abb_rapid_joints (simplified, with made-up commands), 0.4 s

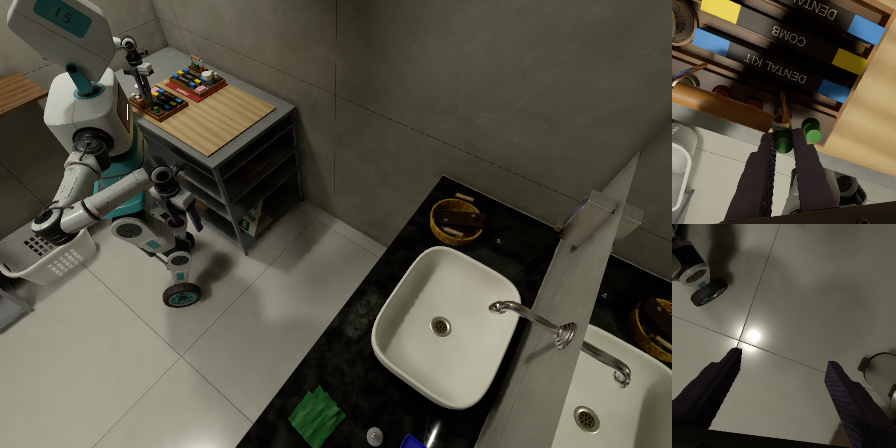R joints 76 105 -62 121 -79 100 -29, 278 -470 1033, 0 0 -100, 74 -67 0, 87. L joints 80 132 -89 124 -80 86 56, 133 508 941, -7 -15 -99, 91 -43 0, 18. Torso joints 387. Base. Camera 516 -1318 2007, 20 56 -80, 94 -33 1
T_ROB_R: MoveAbsJ [75.8,104.7,-62.0,121.3,-79.2,100.2,-29.3], v10, fine, tool0;
T_ROB_R: g_MoveTo 86.5;
T_ROB_L: MoveAbsJ [79.9,131.8,-89.4,123.7,-80.1,85.9,55.6], v10, fine, tool0;
T_ROB_L: g_MoveTo 18.1;
Set_torso [386.6];
Set_base [0.0,0.0,0.0];

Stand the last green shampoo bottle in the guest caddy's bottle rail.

T_ROB_L: MoveAbsJ [79.7,131.4,-91.5,123.6,-81.2,83.9,55.5], v30, fine, tool0;
T_ROB_L: g_MoveTo 16.1;
Set_base [-0.1,0.0,0.0];
